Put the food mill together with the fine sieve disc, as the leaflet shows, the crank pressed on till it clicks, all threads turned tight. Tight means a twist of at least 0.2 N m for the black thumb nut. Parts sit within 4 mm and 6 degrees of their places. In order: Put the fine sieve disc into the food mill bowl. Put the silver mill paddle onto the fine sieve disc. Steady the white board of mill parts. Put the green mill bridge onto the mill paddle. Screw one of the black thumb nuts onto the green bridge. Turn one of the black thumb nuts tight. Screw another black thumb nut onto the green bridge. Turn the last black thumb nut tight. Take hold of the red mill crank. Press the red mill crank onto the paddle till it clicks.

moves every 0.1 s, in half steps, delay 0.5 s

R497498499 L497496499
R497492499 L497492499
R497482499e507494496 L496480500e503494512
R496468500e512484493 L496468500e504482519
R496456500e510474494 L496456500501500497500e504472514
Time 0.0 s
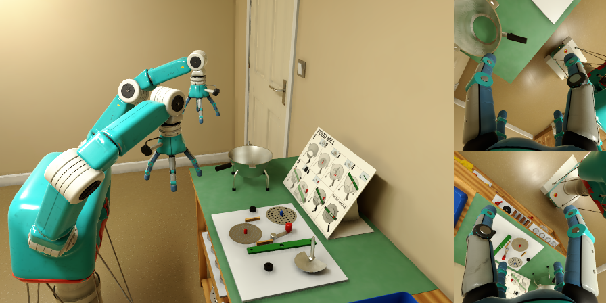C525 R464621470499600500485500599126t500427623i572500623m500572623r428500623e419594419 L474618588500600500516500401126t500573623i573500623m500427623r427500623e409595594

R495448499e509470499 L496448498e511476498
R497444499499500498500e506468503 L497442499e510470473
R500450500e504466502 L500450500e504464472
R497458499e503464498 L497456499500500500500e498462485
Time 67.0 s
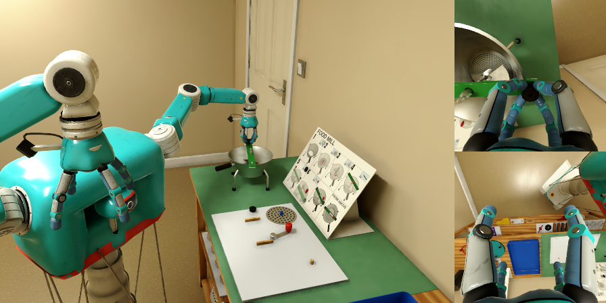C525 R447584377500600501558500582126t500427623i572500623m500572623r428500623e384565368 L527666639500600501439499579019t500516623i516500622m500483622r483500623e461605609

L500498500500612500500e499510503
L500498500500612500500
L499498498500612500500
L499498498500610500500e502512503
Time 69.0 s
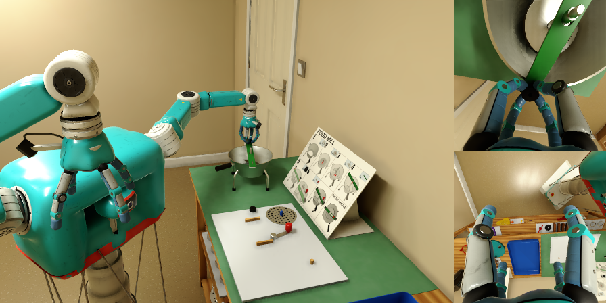C525 R447584377500600501557500582126t500427623i572500623m500572623r428500623e384565368 L527667639500600501457501410019t500516623i516500622m500483622r483500623e460613610

Lt500492496i488501494m500511495r512501494
L499498503499494498500t500501500i499500500m500501500r501500500
L499498503501476497500t500502500i501500500m500499500r499500500e499508503
L498498501502454499500t500502500i502500500m500497500r498500500
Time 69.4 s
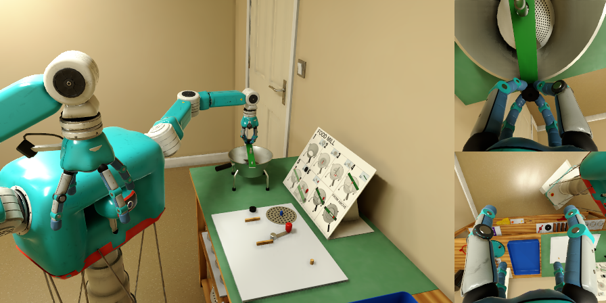C525 R447584377500600501558500582126t500427623i572500623m500572623r428500623e384565368 L527667639499600501425500434019t500516623i516500623m500483622r483500622e460612610

L498498501500426500500t500503500i503500500m500496500r497500500
L500498500500404500500t500506500i506500500m500494500r494500500e502496499
L500498500500394500500i507500499
L500498500500394500500i505500500e502498499
L498496501500394500500i502500500
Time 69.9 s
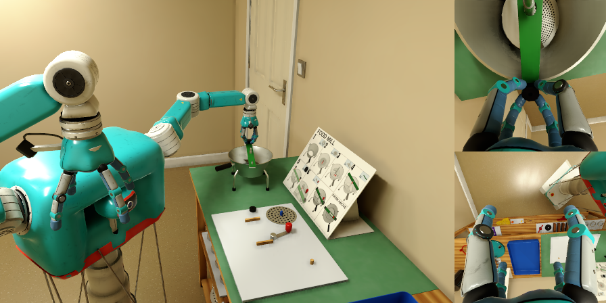C525 R447584377500600501558500582126t500427623i572500623m500572623r428500623e384565368 L527666639500600501434501425023t500518623i518500623m500482623r482500623e460613610

L498496501500392500500
L500498500500392500500e499496498
L500498500500394500500
L500498500500392500500e500502500
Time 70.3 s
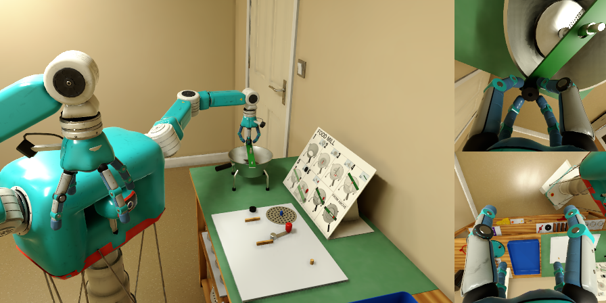C525 R447584377500600501558500582126t500427623i572500623m500572623r428500623e384565368 L527666639500600501500501400034t500524623i524500623m500476623r477500623e460612610

L500498500502392499500
L498498501502392499500
L500498500500394500500e502496499
L499498498500394500500
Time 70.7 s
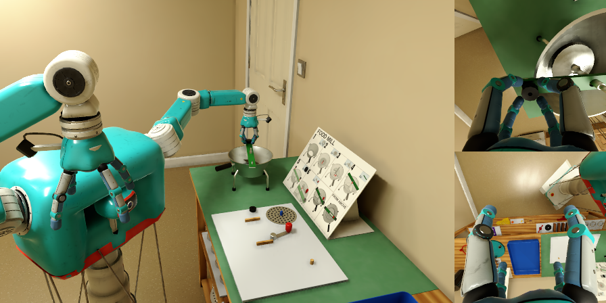C525 R447584377500600501557500582126t500427623i572500623m500572623r428500623e384565368 L527666639499600501573501432035t500524623i525500623m500476623r476500623e461611610

L500498500500392500500
L498496501500392500500e499494498
L498498501500392500500
L498498501500392500500
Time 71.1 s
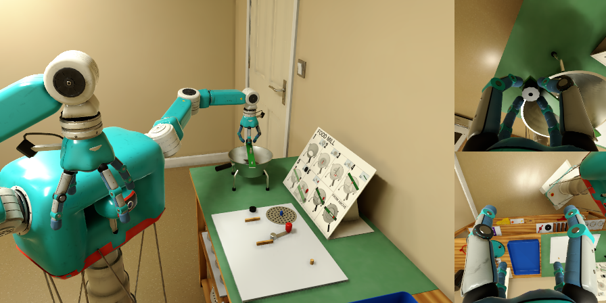C525 R447584377500600501558500582126t500427623i572500623m500572623r428500623e384565368 L527666639500600501600500507036t500524623i525500623m500475623r476500623e461610610

L500498500502392499500e497496499
L500498500502392499500
L498498501500394500500
L498498501500394500500e499494498
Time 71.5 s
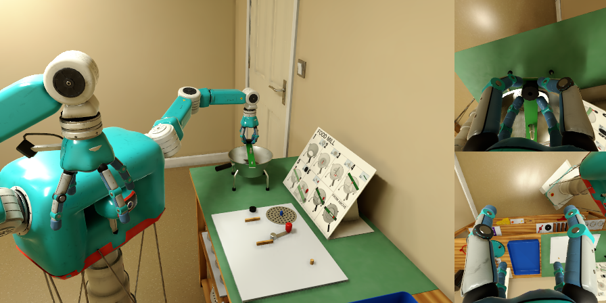C525 R447584377500600501558500582126t500427623i572500623m500572623r428500623e384565368 L527666639500600500563500577036t500524623i525500623m500475623r475500623e461609609

L499496498499392498500
L500498500499392498500
L500498500500396500500e503492498
L500498500500412500500
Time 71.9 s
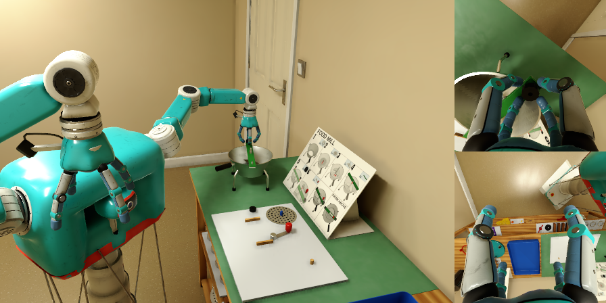C525 R447584377500600501558500582126t500427623i572500623m500572623r428500623e384565368 L527666639500600501486499599036t500524623i525500623m500475623r475500623e461607609

L498498501500430500500
L498498501500460500500
hold
hold
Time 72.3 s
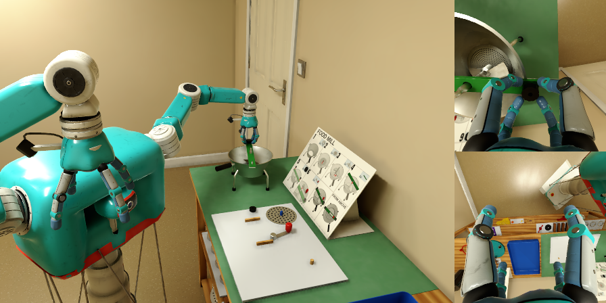C525 R447584377500600501558500582126t500427623i572500623m500572623r428500623e384565368 L527666639501600501419500558036t500524623i525500623m500475623r475500623e461605609

L500496500500484500500t500496500i496500500m500503500r504500500
L500496500500470500500t500495500i495500500m500504500r505500500e500502500
L500498500500478500500
Lt500495500i495500500m500504500r505500500
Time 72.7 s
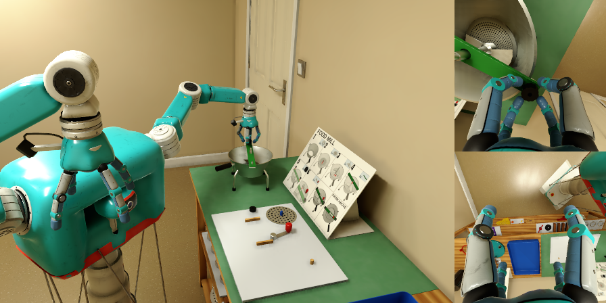C525 R447584377500600501558500582126t500427623i572500623m500572623r428500623e384565368 L527666639500600501402500519036t500524623i525500623m500475623r475500623e461603608

Lt500495500i495500500m500504500r505500500
L498498501500502500500t500495500i495500500m500504500r505500500
Lt500501500i495500500m500504500r501500500
L500500500500510500500t500498499i498500499m500501500r503500499
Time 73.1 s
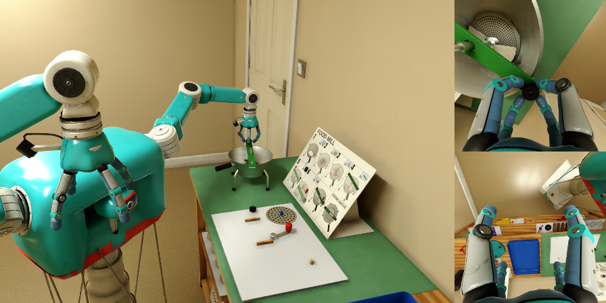C525 R447584377500600501558500582126t500427623i572500623m500572623r428500623e384565368 L527666639500600501400500506029t500521623i522500623m500478623r479500623e461603608

L500500500500550500500t500491496i489500494m500510495r512500494
L500500500500594500500t500485493i481500489m500518490r521500489e498512504
L500500500500614500500t500482490i476500485m500523486r525500485
L500498500498616501500i477500486m500522487
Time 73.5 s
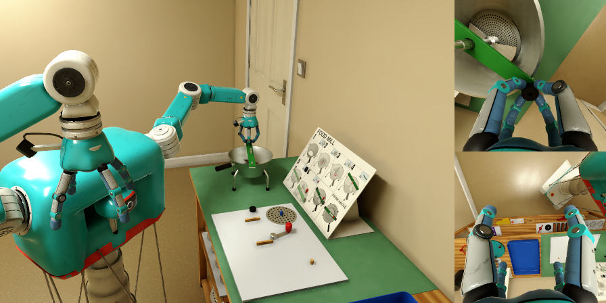C525 R447584377500600501558500582126t500427623i572500623m500572623r428500623e384565368 L527666639500600501400500505023t500517624i518500624m500481623r482500624e461603608

L500498500500616500500e500514504
L500498500500618500500
L500498500500618500500
L500498500500616500500e499510503
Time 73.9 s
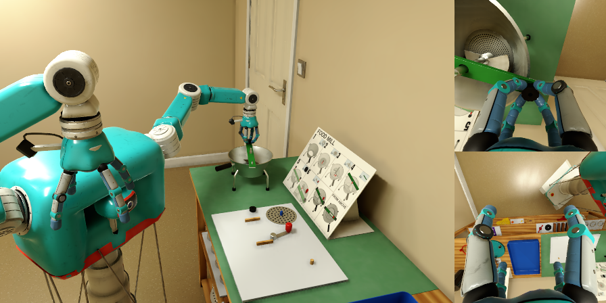C525 R447584377500600501558500582126t500427623i572500623m500572623r428500623e384565368 L527667639500600501414500551020t500516623i516500623m500483622r483500623e461605609

L499498498500616500500
L499498498500616500500e499510503
L500498500498618501500
L500498500498618501500e500512500
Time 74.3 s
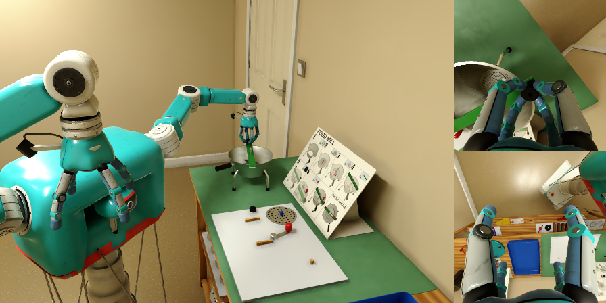C525 R447584377500600501558500582126t500427623i572500623m500572623r428500623e384565368 L527667639500600501486499599019t500516623i516500622m500483622r483500623e461607609

L499498498500618500500
L499498498500616500500
L500498500500616500500e497504499
L498498501500618500500
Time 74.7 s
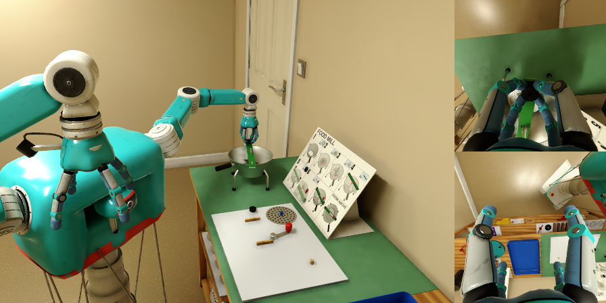C525 R447584377500600501558500582126t500427623i572500623m500572623r428500623e384565368 L527667639500600500567500574019t500516623i516500622m500483622r484500623e460608609

L498498501500618500500e499512503
L498498501500616500500
L498498501500616500500
L498498501500618500500e498508501
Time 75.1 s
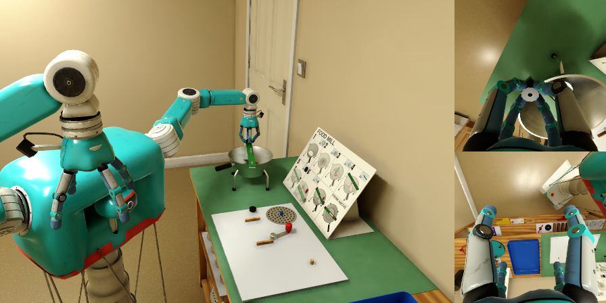C525 R447584377500600501558500582126t500427623i572500623m500572623r428500623e384565368 L527667639500600500600500494019t500516623i516500622m500483622r484500623e461610610

L498498501500618500500
L498498501500618500500
L498498501501618502500e500504500
L499498503500610500500
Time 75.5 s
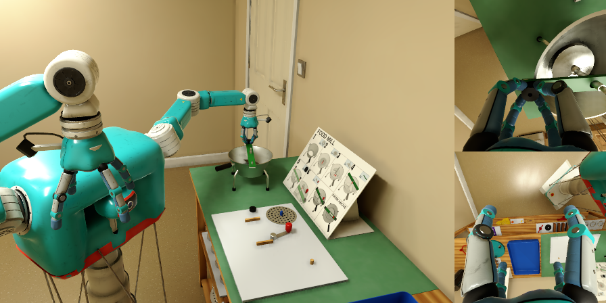C525 R447584377500600501557500582126t500427623i572500623m500572623r428500623e384565368 L527667639500600501558501419019t500516623i516500622m500483622r484500623e460612610

L499498503500568500500
hold
hold
L499498503500500500500
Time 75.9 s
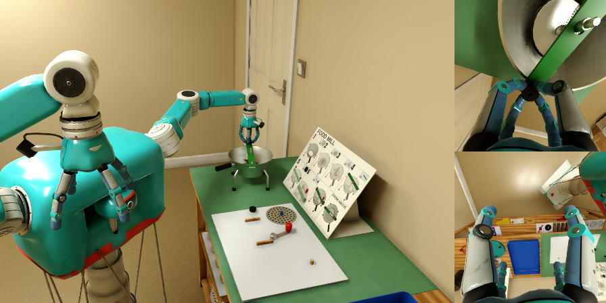C525 R447584377500600501558500582126t500427623i572500623m500572623r428500623e384565368 L527667639500600501472501404019t500516623i516500622m500483622r484500623e460612610

hold
hold
Lt500487494i482501491m500517492r518501491
L501498502500494500500t500496498i494500497m500506497r507500497
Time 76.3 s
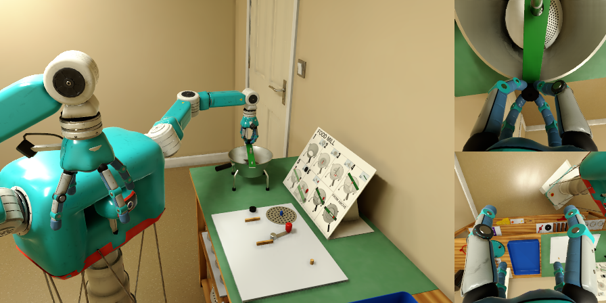C525 R447584377500600501558500582126t500427623i572500623m500572623r428500623e384565368 L527667639500600501436501423019t500516623i516500622m500483622r484500623e460613610

L499498503500476500500t500501500i501500500m500499500r499500500
L498498501500452500500t500502500i502500500m500498500r498500500e498506501
L500498500502422499500t500503500i503500500m500497500r497500500
L500498500502400499500t500504500i503500500m500496500r496500500
L500496500500390500500t500506500i506500500m500494501r494500500e502498499
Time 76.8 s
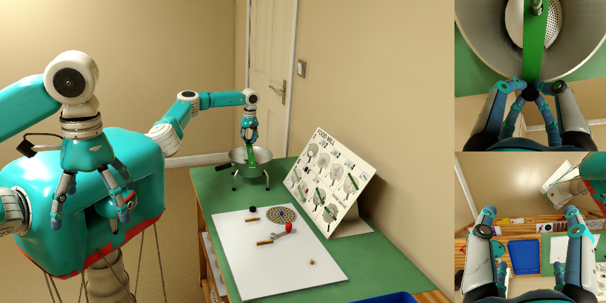C525 R447584377500600501558500582126t500427623i572500623m500572623r428500623e384565368 L527667639500600501436501424019t500516623i516500622m500483622r484500623e460613610

L500498500499388498500
L498500501499386498500m500497500r497500500
L498498501500386500500m500499500e499496498
L500496500500386500500
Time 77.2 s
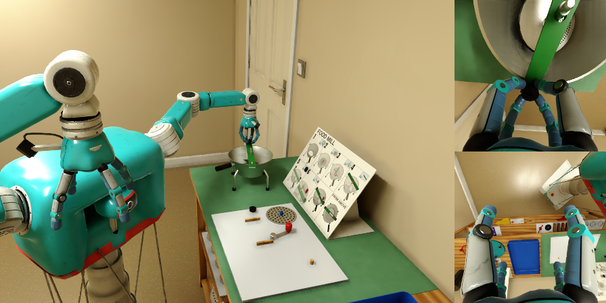C525 R447584377500600501558500582126t500427623i572500623m500572623r428500623e384565368 L527667639500600501467501406025t500519623i519500623m500481622r481500623e460613610

L500496500500388500500
L500498500500388500500e500498500
L500498500500386500500
L498498501500386500500
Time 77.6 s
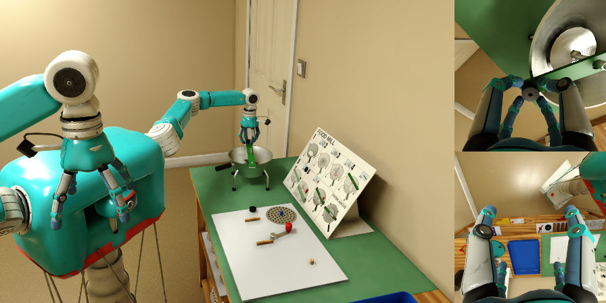C525 R447584377500600501558500582126t500427623i572500623m500572623r428500623e384565368 L527667639500600501549501413035t500525623i524500623m500476623r476500623e460611610

L499498498500386500500e500496500
L499498498500388500500
L498498501500388500500e500496500
L500496500500386500500
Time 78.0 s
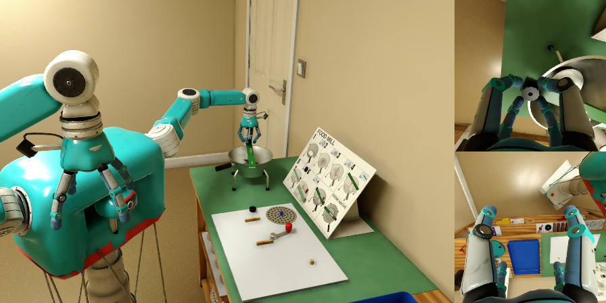C525 R447584377500600501557500582126t500427623i572500623m500572623r428500623e384565368 L527666639500600500598500480036t500525623i525500623m500475623r476500623e461611610

L500498500500386500500e502494499
L498498501501386502500
L498498501500386500500e499492498
L500498500500386500500
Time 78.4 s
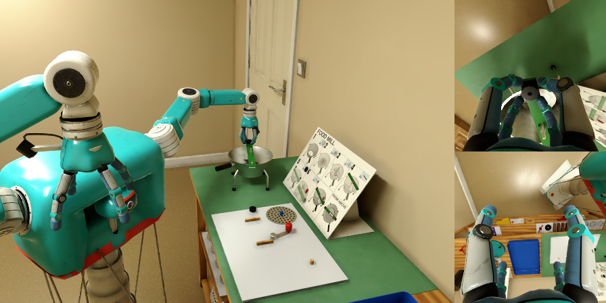C525 R447584377500600501558500582126t500427623i572500623m500572623r428500623e384565368 L527667639500600500579500562036t500525623i525500623m500475623r476500623e461609610

L500498500500388500500e501494497
L498498501500388500500
L498498501500390500500
L500496500500406500500e502494499
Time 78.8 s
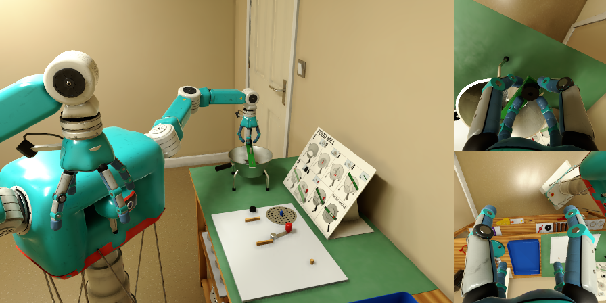C525 R447584377500600501558500582126t500427623i572500623m500572623r428500623e384565368 L527667639500600500504500600036t500525623i525500623m500475623r476500623e461607609

L499496498500430500500
L500498500500460500500
hold
L500498500
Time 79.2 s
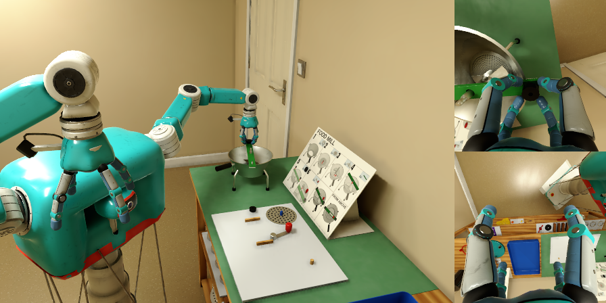C525 R447584377500600501558500582126t500427623i572500623m500572623r428500623e384565368 L527667639500600501427500568036t500525623i525500623m500475623r476500623e461605609

hold
L498498501500498500500t500495500i496500500m500504500r504500500
L498498501500484500500t500494500i495500500m500505500r505500500
L500498500500472500500m500505500r505500500
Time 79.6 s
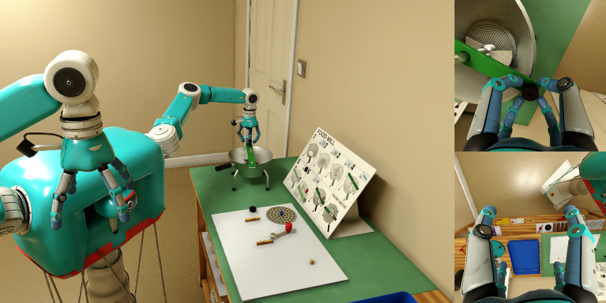C525 R447584377500600501558500582126t500427623i572500623m500572623r428500623e384565368 L527667639500600501402500521036t500525623i525500623m500475623r476500623e461604608

L500498500500480500500t500494500i495500500m500505500r505500500
Lt500494500i495500500m500505500r505500500
Lt500499500i495500500m500505500r501500500
Lt500498499i499500500m500502499r502500499
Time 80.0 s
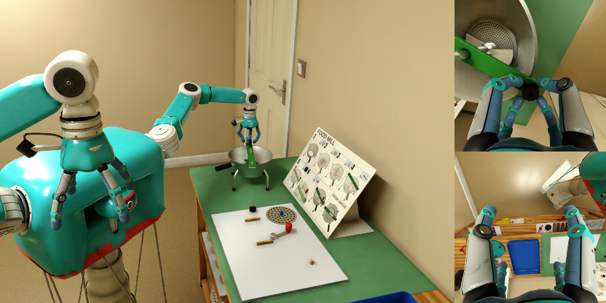C525 R447584377500600501558500582126t500427623i572500623m500572623r428500623e384565368 L527667639500600501402500518032t500523623i523500623m500477623r477500623e461604608

L500500500t500487494i486500493m500516492r516500492
L500500500500510500500t500477487i473500483m500528482r529500482
L500500500500550500500t500472481i466500474m500535473r536500473e497510502
L500498500500594500500
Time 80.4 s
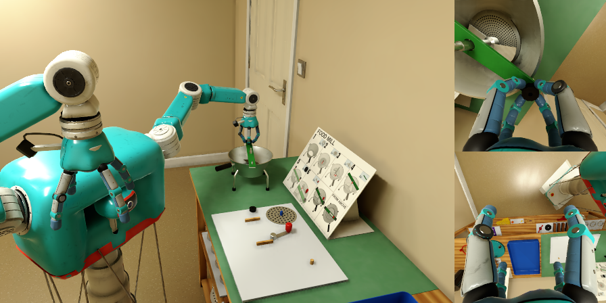C525 R447584377500600501558500582126t500427623i572500623m500572623r428500623e384565368 L527667639500600501400500506024t500518624i519500623m500481624r481500624e462603608

L500498500500614500500t500474482e495512503
L500498500500616500500i468500476m500534475r534500475
L500498500500616500500e498514504
L500498500500618500500
L500498500498618501500
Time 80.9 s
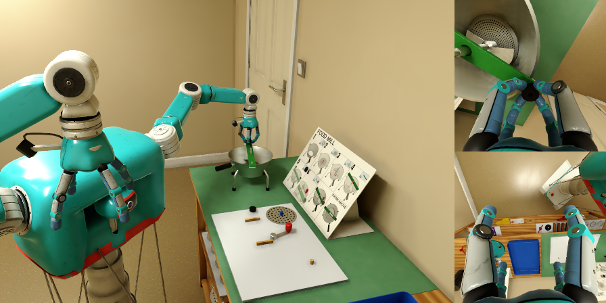C525 R447584377500600501558500582126t500427623i572500623m500572623r428500623e384565368 L527667639500600501403500522019t500516623i516500622m500483622r483500622e461604608

L500498500498618501500e503506501
L500498500500618500500
L500498500500616500500e497512502
L499498498500616500500
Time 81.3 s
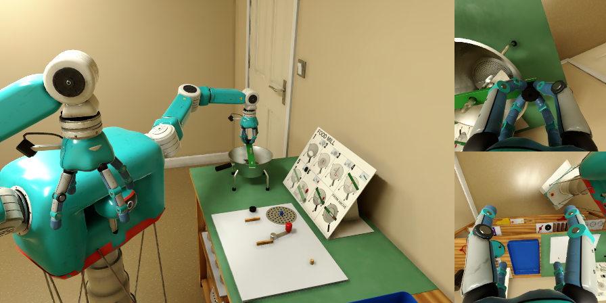C525 R447584377500600501558500582126t500427623i572500623m500572623r428500623e384565368 L527667639500600501455499589019t500516623i516500622m500483622r483500622e461607609

L499498498498618501500
L499498498498618501500e500508500
L499498498500616500500
L499498498500618500500e499512503
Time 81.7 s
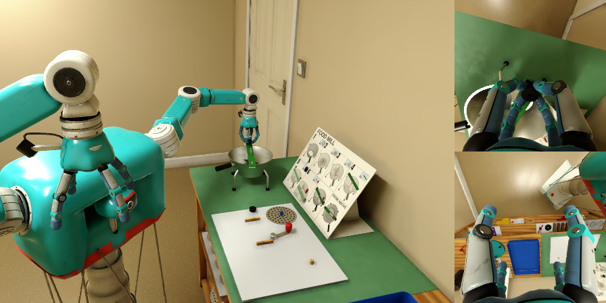C525 R447584377500600501558500582126t500427623i572500623m500572623r428500623e384565368 L527667639500600501541500591019t500516623i516500622m500483622r483500622e461608609

L500498500500618500500
L498498501500616500500
L498498501500616500500e501508502
L498500501500618500500
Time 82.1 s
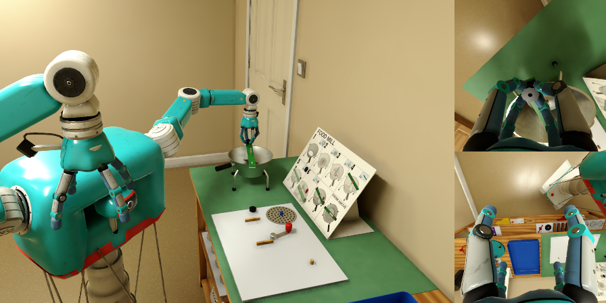C525 R447584377500600501558500582126t500427623i572500623m500572623r428500623e384565368 L527667639500600500597500525019t500516623i516500622m500483622r484500622e461610610

L498500501500618500500
L498500501501616502500e500504500
L498500501501618502500
L498500501500620500500e497510502
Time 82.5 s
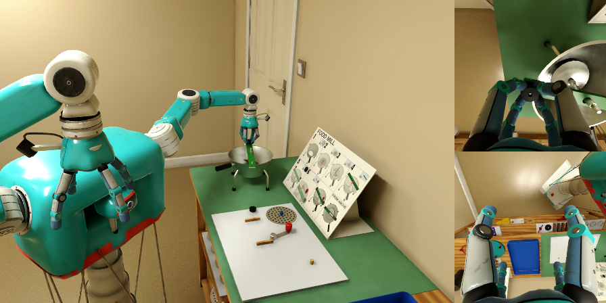C525 R447584377500600501558500582126t500427623i572500623m500572623r428500623e384565368 L527667639500600501581501441019t500516623i516500622m500483622r483500622e460611610

L499500503500612500500
L498500504500570500500
hold
hold
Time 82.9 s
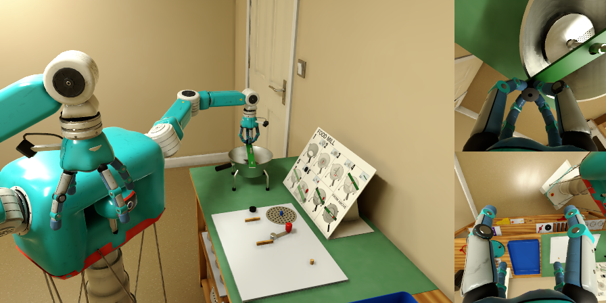C525 R447584377500600501558500582126t500427623i572500623m500572623r428500623e384565368 L527667639500600501505501400019t500516623i516500622m500483622r483500622e460612610

Lt500476484m500535474
Lt500481489i475500484m500528482r527500483
Lt500493497i490500496m500511496r510500496
Lt500501500i501500500m500499500r499500500
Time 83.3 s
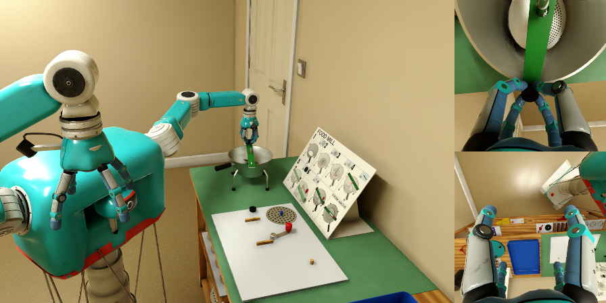C525 R447584377500600501557500582126t500427623i572500623m500572623r428500623e384565368 L527667639500600501437501422018t500515622i515500622m500483623r484500622e460613610

L498498501t500502500i502500500m500498500r498500500
L498494501t500503499i502500499m500497499r497500499
L500484500t500503499i503500499m500497499r496500499
L500472500t500513500i513500500m500488500r488500500
L500456496500498500500t500514501i516500501m500487501r487500501
L499446487500490500500i512500501e497490499
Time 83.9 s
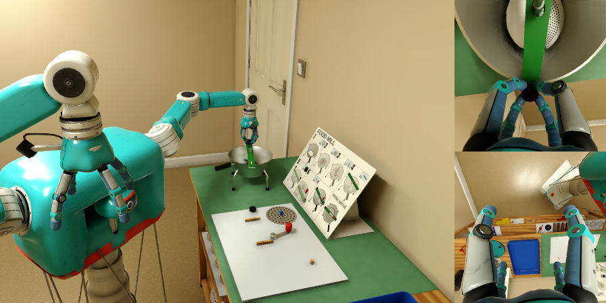C525 R447584377500600501558500582126t500427623i572500623m500572623r428500623e384565368 L527667639500600501436501423021t500516623i517500622m500482623r483500623e460613610

L499456459500466500500e488484500
L499472427500444500500t500502500m500498500r497500500e477478500
L499484399498436501500e475484501
L499492380497438499500e480494502
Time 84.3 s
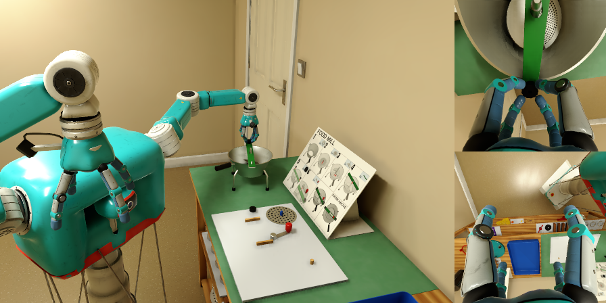C525 R447584377500600501558500582126t500427623i572500623m500572623r428500623e384565368 L527664639500600501436501423031t500522622i522500622m500477623r478500622e460612610

L499498371499436498500e487498501
L500498368500434500500e503494498
L499500371498430501500e514490496
L499502375497426499500e525488495
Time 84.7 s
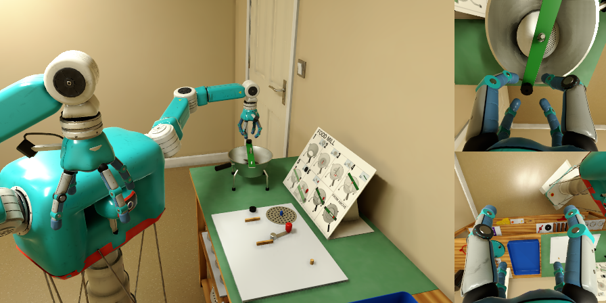C525 R447584377500600501558500582126t500427623i572500623m500572623r428500623e384565368 L527655630500600502456501410052t500533623i533500623m500467623r468500623e457608610

L499506383497424499500e533488493
L499514387497422499500e541488490
L501534398500422500500e546486487
L501554407500424500500e554490485
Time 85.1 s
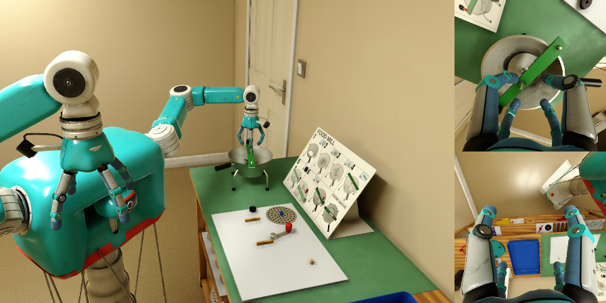C525 R447584377500600501558500582126t500427623i572500623m500572623r428500623e384565368 L527655602500600502503502400052t500533623i533500623m500467623r467500623e455607610

L500578417497426499500
L499596427497430499500
L498602441500436500500
L500598452499440498500
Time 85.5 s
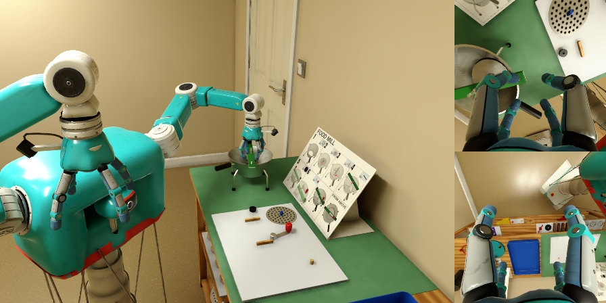C525 R447584377500600501558500582126t500427623i572500623m500572623r428500623e384565368 L527657575500600501556500417052t500533623i533500623m500467623r467500623e462604608

L498578469499456498500
L499552487499474498500
L500528496499488498500
L500514500500496500500
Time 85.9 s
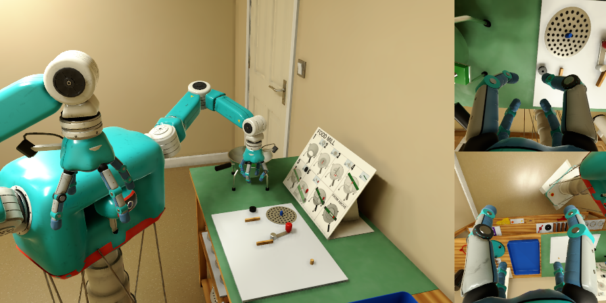C525 R447584377500600501558500582126t500427623i572500623m500572623r428500623e384565368 L527674556500600500591500459053t500533623i533500623m500467623r467500623e475601604

hold
hold
hold
hold
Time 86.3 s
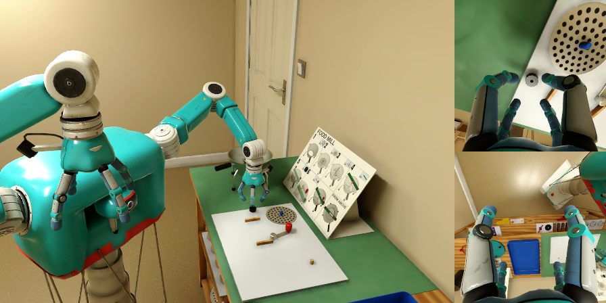C525 R447584377500600501558500582126t500427623i572500623m500572623r428500623e384565368 L527692549500600500600500491053t500533623i533500623m500467623r467500623e487602598

hold
L499508498t500495500i496500500m500506500r505500500
L499518498
L499526498t500495500i496500500m500506500r505500500
L500528500497500499500t500495500i496500500m500506499r505500500
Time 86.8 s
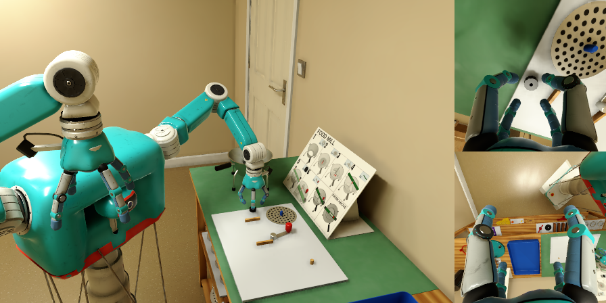C525 R447584377500600501558500582126t500427623i572500623m500572623r428500623e384565368 L527694549500600500600500493053t500533623i533500623m500467623r467500623e488602597

L500520500t500495500i496500500m500506499r505500500
L498508501500500500500t500495500i496500500m500505500r505500500
L498502501t500495500i496500500m500504500r505500500
Lt500495500i496500500m500504500r505500500
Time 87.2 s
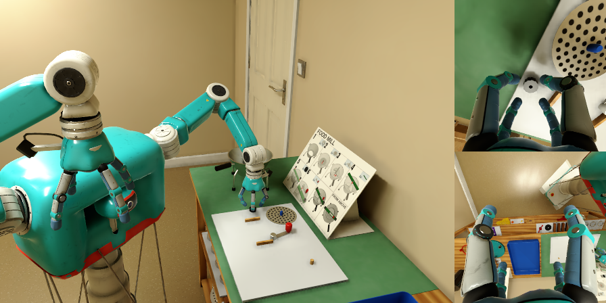C525 R447584377500600501558500582126t500427623i572500623m500572623r428500623e384565368 L527697548500600500600500493044t500529623i530500623m500472623r470500623e490602596

Lt500495500i496500500m500505500r505500500
Lt500495500i496500500m500505500r505500500
Lt500495500i496500500m500505500r505500500
Lt500501500i496500500m500500499r505500500
